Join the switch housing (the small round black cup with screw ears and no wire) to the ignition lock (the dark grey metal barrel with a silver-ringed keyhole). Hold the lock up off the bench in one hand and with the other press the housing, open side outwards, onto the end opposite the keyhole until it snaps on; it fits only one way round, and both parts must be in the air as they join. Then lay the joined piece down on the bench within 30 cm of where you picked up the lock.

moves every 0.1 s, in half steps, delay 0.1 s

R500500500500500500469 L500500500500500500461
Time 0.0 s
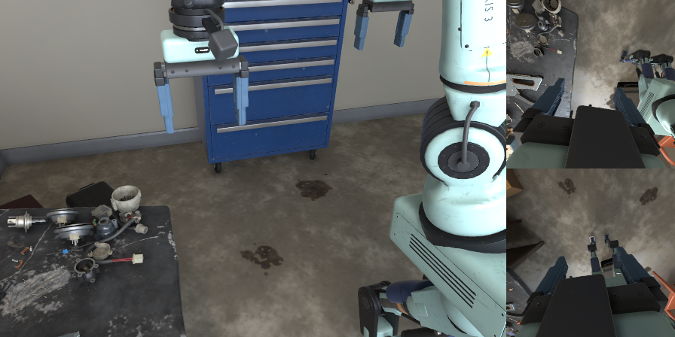C535 R575572479500600500597500526094e638507439 L485569377500600500597500526094e557492369

R489514494497502500500 L492508497500494500500
R472534482493504504500 L476520492500486500500
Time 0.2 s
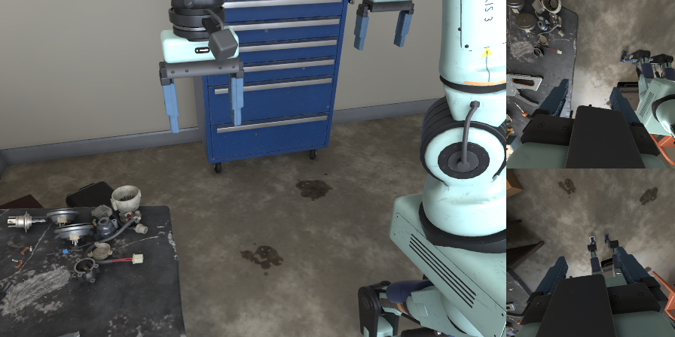C535 R575572479500600500597500526080e638507439 L485569377500600500597500526064e557492369

R453562467486506505500 L457536486500476500500
R440582452480510508500 L441550481500468500500
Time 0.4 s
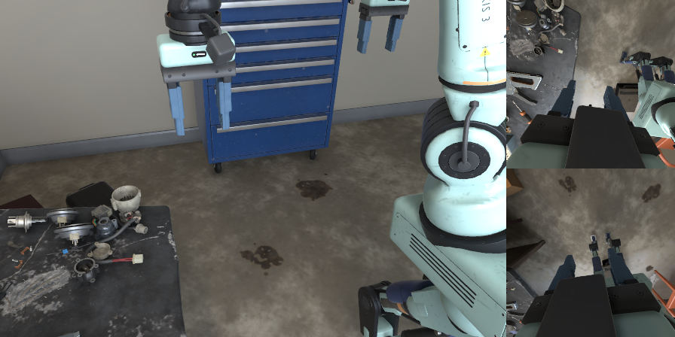C535 R572575478499600497597502525063e636508439 L482571376500600500595500531055e555492370

R432594441476512509500 L434558476500462500500
R432598432474516510500 L429560476500458500500
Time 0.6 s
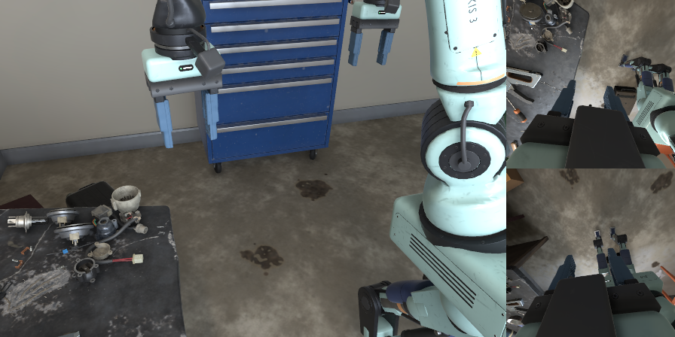C535 R567582473497600491598505521063e633510441 L477575374500600500592500540055e550494372

R432598424471518510500 L427560474500456500500
R435594415467520511500 L427562474499456501500
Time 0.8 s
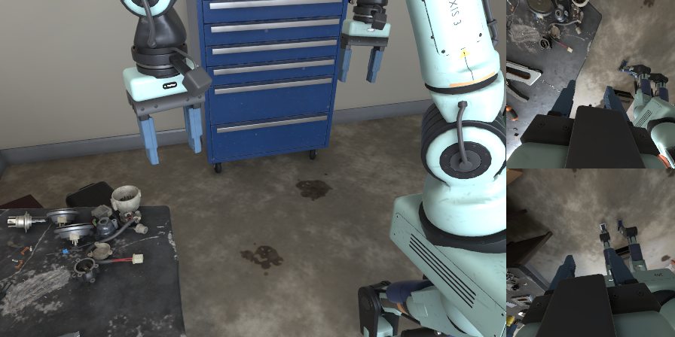C535 R561591467493598484598509516063e630513442 L471580372501600500586499552055e543497374

R437586411464522511500 L427562474499458501500
R440578408461522511500 L427562474500458503500
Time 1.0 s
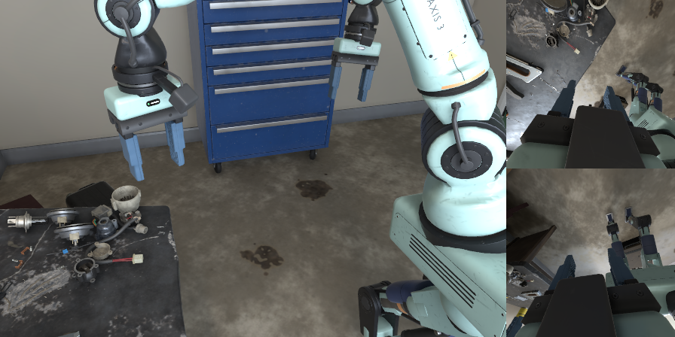C535 R555599460489596474599514509063e626517444 L465586370501600500578500562055e536501376

R444566407461524511500 L427562474501458501500
R448554409461526511500 L427562474501458501500
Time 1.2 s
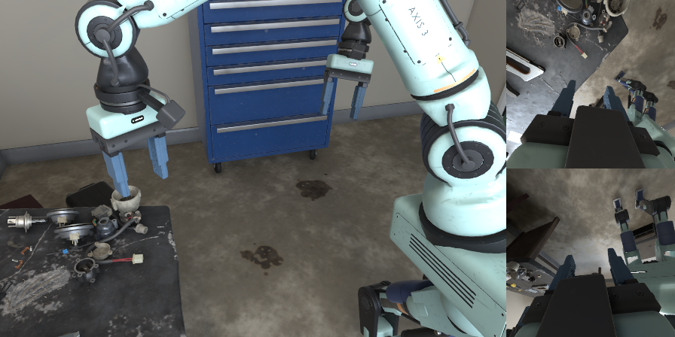C535 R550606452484592464598517501063e623521446 L458591368500600500570500572055e529505378

R450542413463526510500 L429562476500458500500
R454532417461526508500 L429562476499458501500
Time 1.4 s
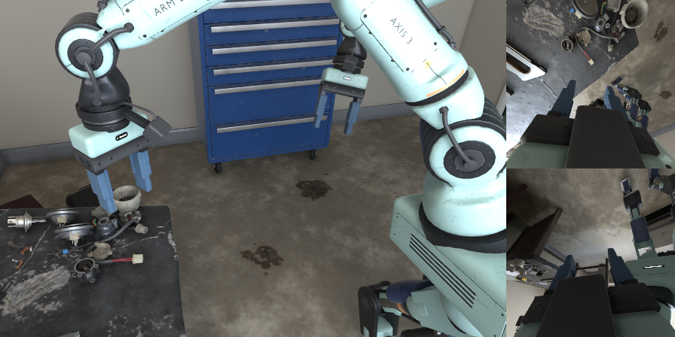C535 R545611444478587456598520491063e622524448 L452597366500600500560499580055e523511379

R455520422461526508500 L429564476500458500500
R458512428460526507500 L427564474500456500500
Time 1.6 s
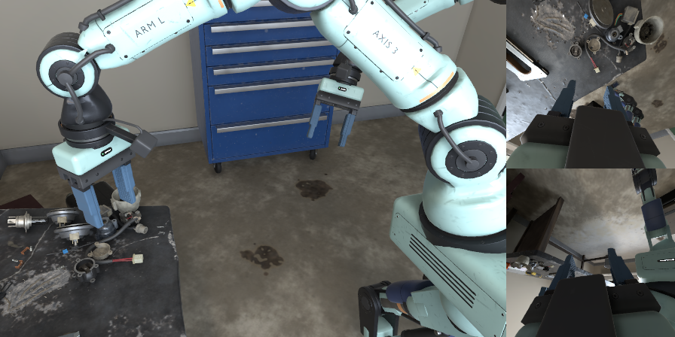C535 R541613437473581448596520481063e620527449 L446602364501600500549500587055e516518379

R460504433460526507500 L432562476501458501500
R463496442462524506500 L437562479500462503500
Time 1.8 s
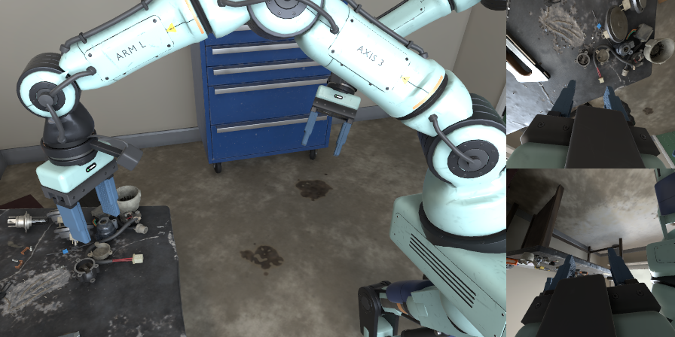C535 R538614430467574441594519471063e620530451 L439607361501600500537500593055e510525378

R468492453467520506500 L454556483500472503500
R476490468474516505500 L471546489499484501500
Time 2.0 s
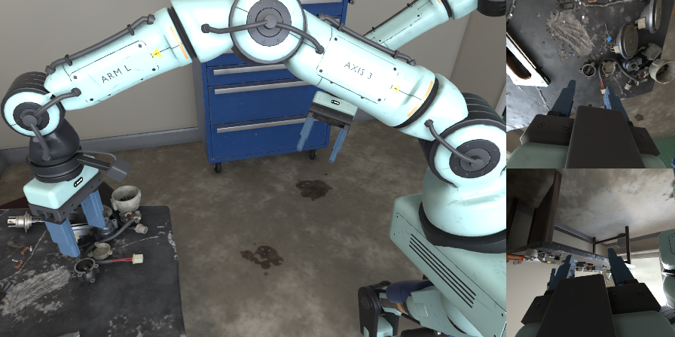C535 R534614425461566436591517462063e620534453 L434613360501600500526500596055e505533377

R484494480483512502500 L486532494
R491496487490508501500 L494520500500498500500
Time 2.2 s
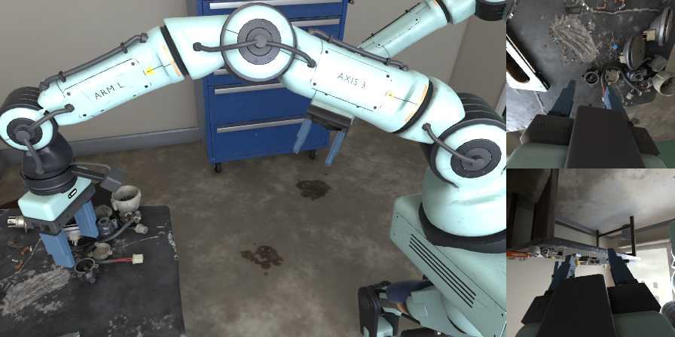C535 R532613423457561433589515457063e620536455 L432617359500600500522500598055e503539376

L497512500
hold
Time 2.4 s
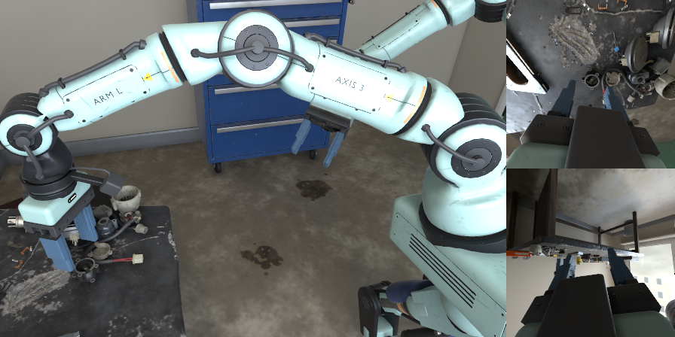C535 R532613422455559433588514454063e620537455 L432618359500600500522500598055e502541375

R500500500499500501500
hold
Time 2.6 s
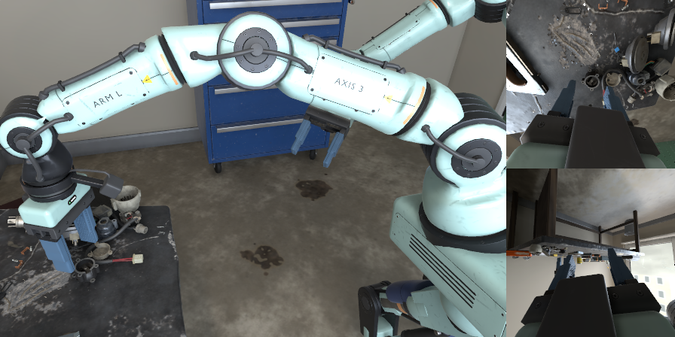C535 R531613421455559433588514454063e620537456 L431619359500600500522500598055e502541375

R500500500
hold
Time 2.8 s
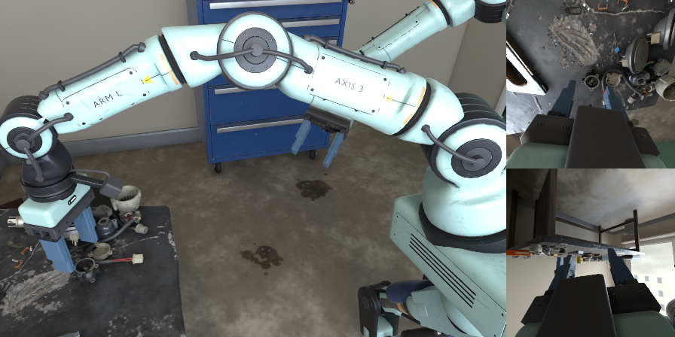C535 R531613421455558432588514454063e620537456 L431619359500600500522500598055e502541375

hold
L504514499
L506530497
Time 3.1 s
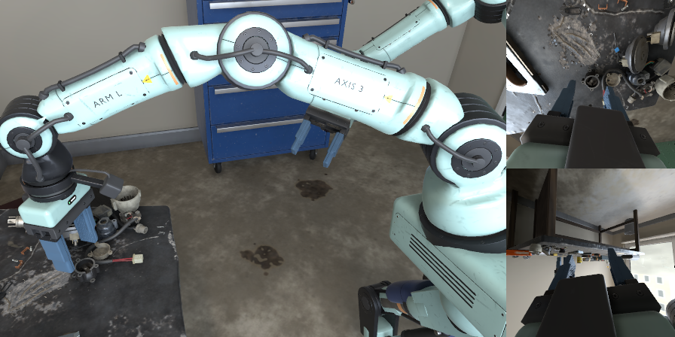C535 R531613421455558432588514454063e620537456 L431619359500600500522500598055e502541375

L507544499
L504548499
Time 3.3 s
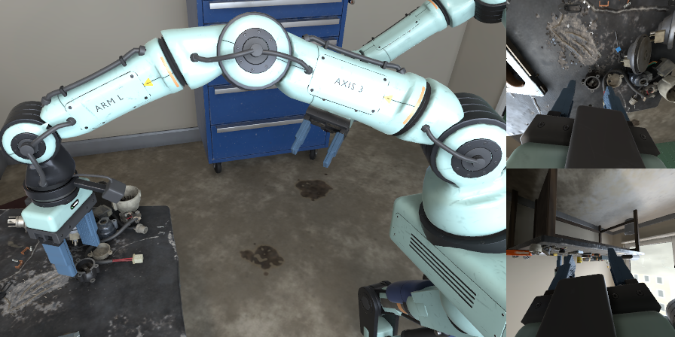C535 R531613421455558432588514454063e620537456 L432622358500600500522500598055e502542375

L503542500
L503532500
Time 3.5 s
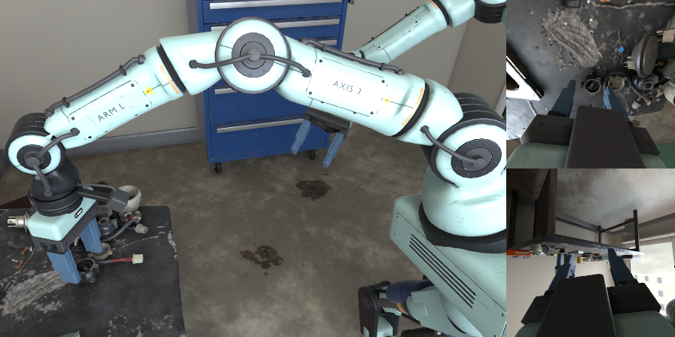C535 R531613421455558432588514454063e620537456 L432626358500600500522500598055e501543376

L500518500
L500510500
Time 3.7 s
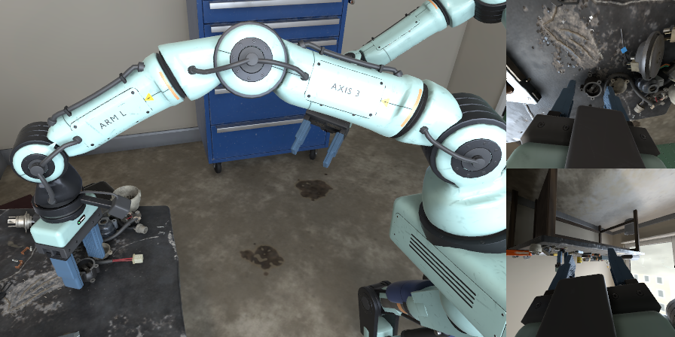C535 R531613421455558432588514454063e620537456 L433629358500600500522500598055e501544376

hold
hold
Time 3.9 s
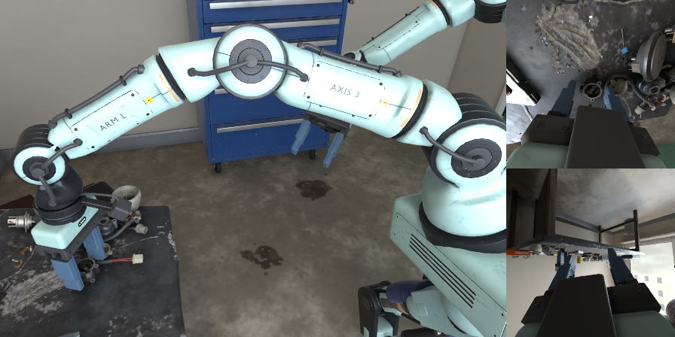C535 R531613421455558432588514454063e620537456 L432629358500600500522500598055e501545376

hold
L500500500500500500469
hold
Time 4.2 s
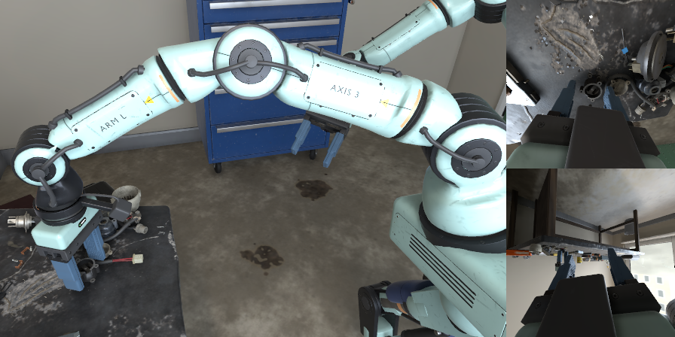C535 R531613421455558432588514454063e620537456 L432629358500600500522500598055e500545376

hold
hold
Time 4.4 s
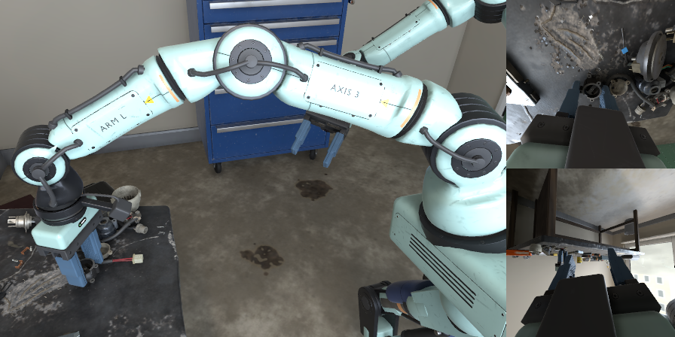C535 R531613421455558432588514454063e620537456 L432629358500600500522500598039e500545376

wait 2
R497498500497502500500 L500474500
R494498497494504500500 L501446501
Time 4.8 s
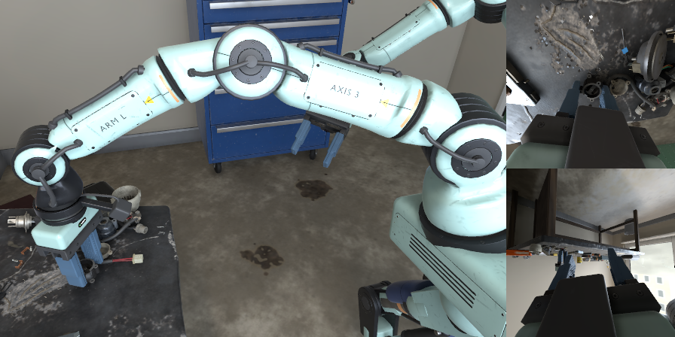C535 R531613421455558432588514454063e620537456 L432629358500600500522500598039e500545376

R490496495490506501500 L512414508
R489494494489508502500 L528400518
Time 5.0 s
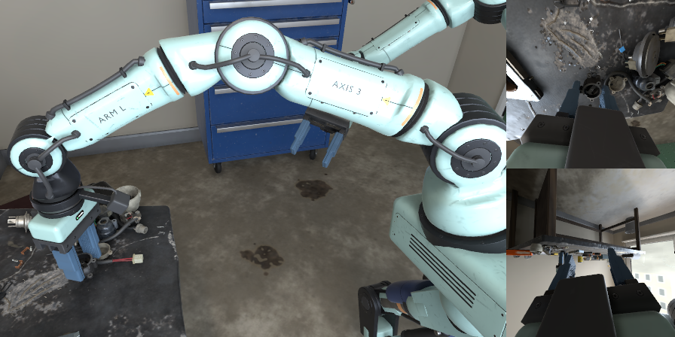C535 R531613421454557432587513453063e620538456 L433624358500600500522500598039e501543376

R486494494487510501500 L554412535501504499500
R486492494486510502500 L579438550503508497500
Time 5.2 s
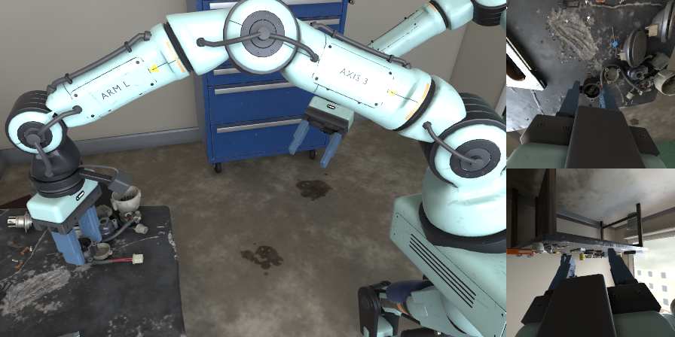C535 R530612421452554431586512450063e620539457 L435615360500600500522500598039e504537377

R485494492486512502500 L597468561505512493500
R483492494484512504500 L606488565506516492500
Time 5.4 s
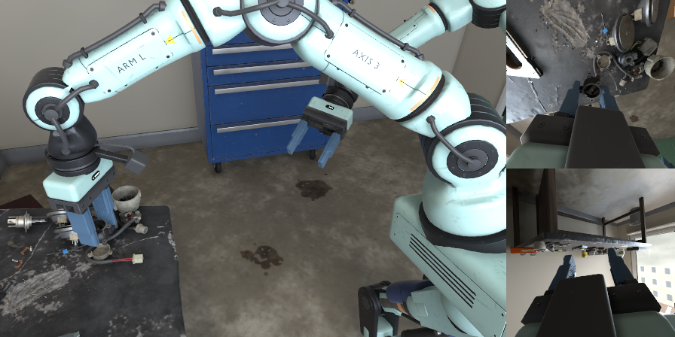C535 R528612420450551430584510447063e620540457 L442610365500600501524499597039e509528379

R482492492483512502500 L610500570507518490500
R483492494483512502500 L612504571507520490500
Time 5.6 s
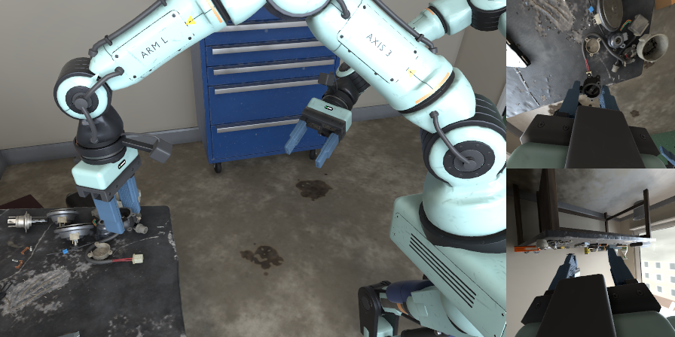C535 R527611419447547430582508443063e621542458 L451610370503600503529497596039e515520381

R482492492483512502500 L612504571509520489500
R482494492483512502500 L612504568506520489500
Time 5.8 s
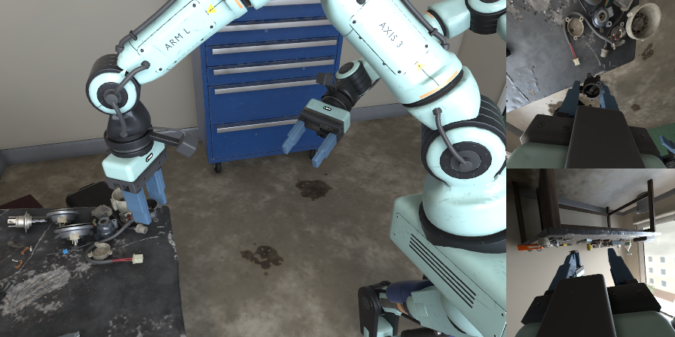C535 R525610419444543429580506440063e621544459 L461610377506600505534494594039e520514382

R482492492483512502500 L612504568506520489500
R483492494483514502500 L610504570507520490500
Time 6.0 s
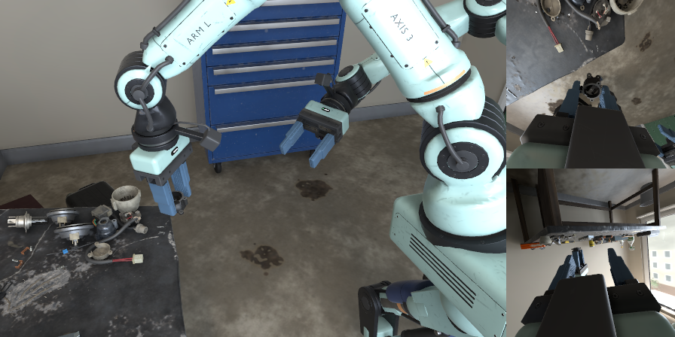C535 R524610418441539429578503437063e621546460 L471610382509599506540491591039e525509382

R485492492483512502500 L610504570507518490500
R486494494486512502500 L610504570507518490500
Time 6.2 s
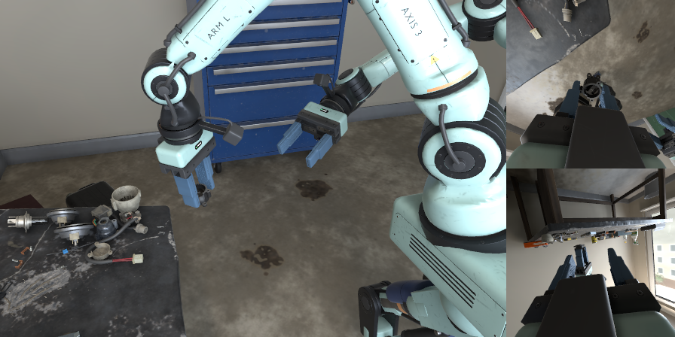C535 R522609417438535430575500434063e622548461 L480611389512599508545487588039e530506381

R486494494486510502500 L612502568507518490500
R487496495487508501500 L611502567507520490500
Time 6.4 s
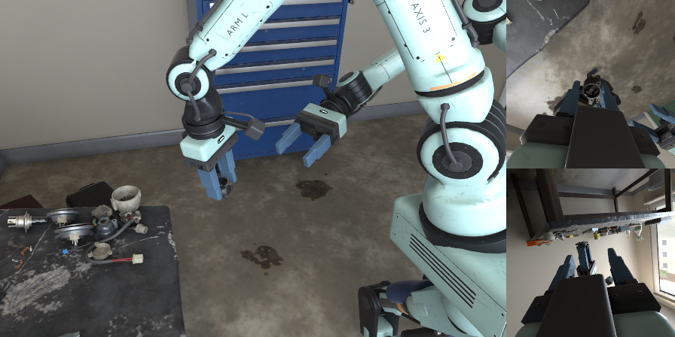C535 R521608417436532430573498432063e622550462 L490611395515598509549484586039e534503380

R489494497489508502500 L605502564507518490500
R490496498491506502500 L594502558507516490500
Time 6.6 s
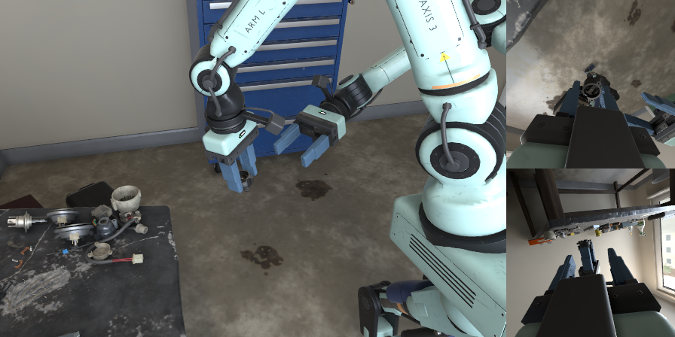C535 R520608416434529431571495430063e623552463 L500611400518598510554481582039e538500379

R494498497493506501500 L570502544505512493500
R496498498 L550502530504508496500
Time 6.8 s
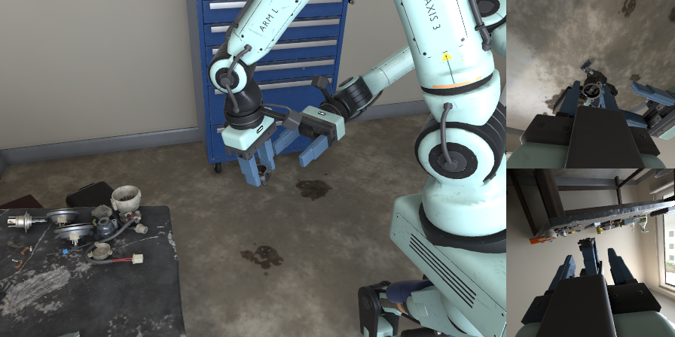C535 R519608416432526431570494429063e623553464 L508612405521597511557478579039e540499378

L530502518503506497500
R497500500 L518500511
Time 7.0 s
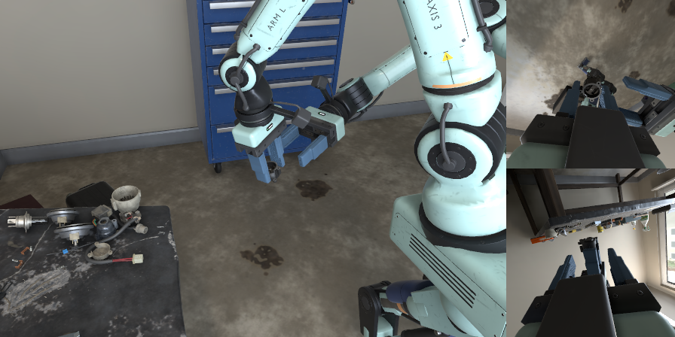C535 R519607416432526432569493428063e623554464 L512612408523597512559477578039e541498378

hold
hold
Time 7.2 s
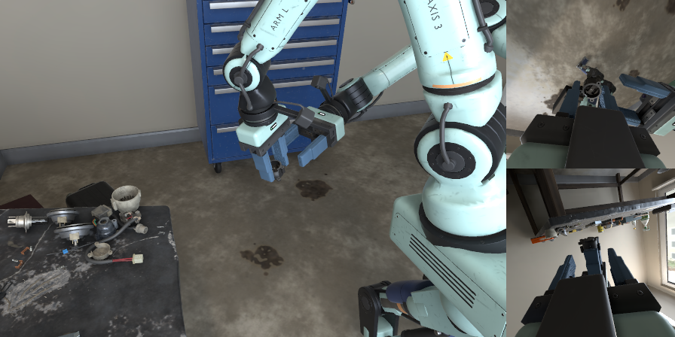C535 R519607416431526432569493428063e623554464 L513612409523596512559476577039e542498378

hold
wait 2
R491504490499500501500
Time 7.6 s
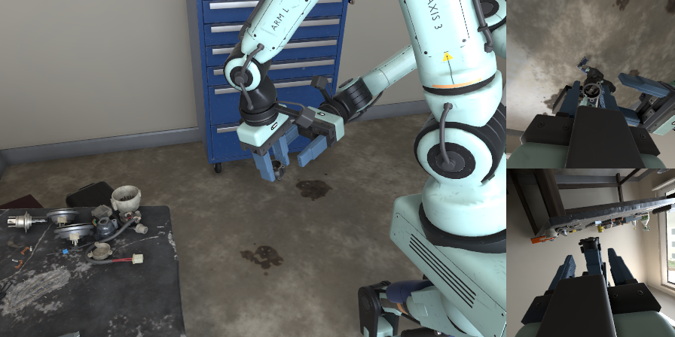C535 R519607416431526432569493428063e623554464 L513612409523596512559476577039e542498378

R480510478
R470514468
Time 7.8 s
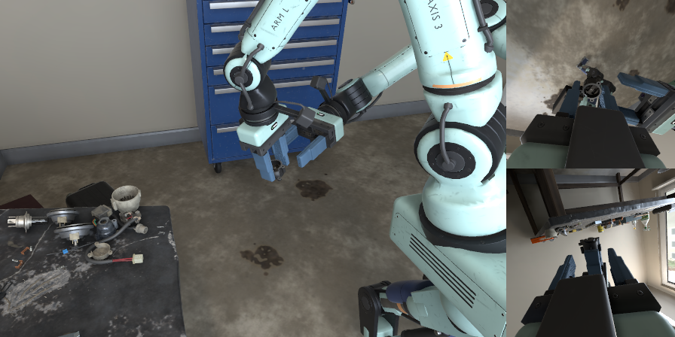C535 R518608415431525432569493428063e623555464 L513612409523596512559476577039e542498378

R467514468
R471512472
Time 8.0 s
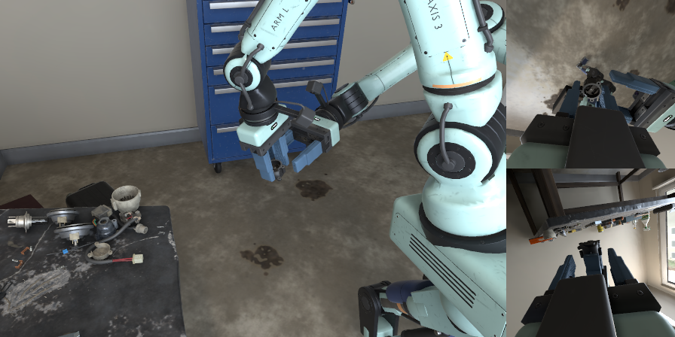C535 R515609412431525432569493428063e620557463 L513612409523596512559476577039e542498378

R478508479
R488504487
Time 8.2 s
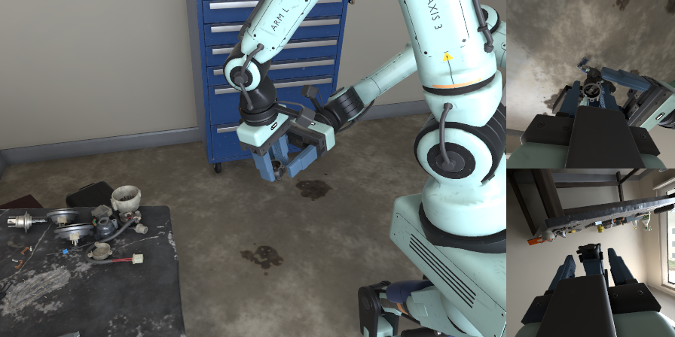C535 R513610410431525432569493428063e618558462 L513612409523596512559476577039e542498378

R493500493
hold
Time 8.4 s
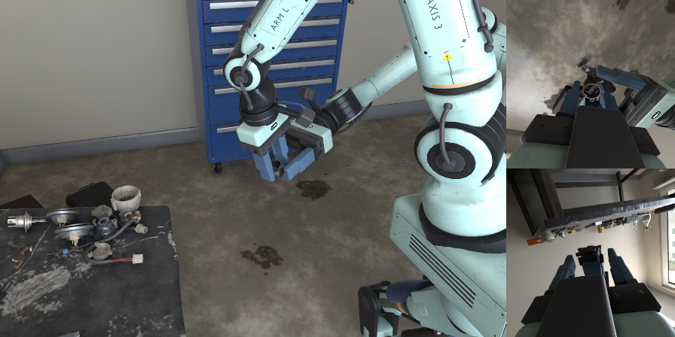C535 R512610409431525432569493428063e616559461 L513612409523596512559476577039e542498378

hold
R500500500500500500466
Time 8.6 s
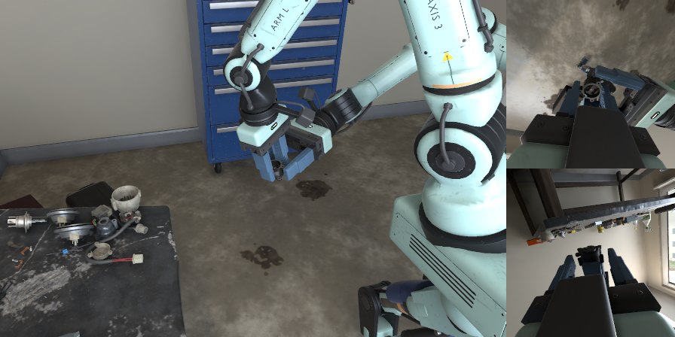C535 R511610409431525432569493428063e616559461 L513612409523596512559476577039e542498378

hold
hold
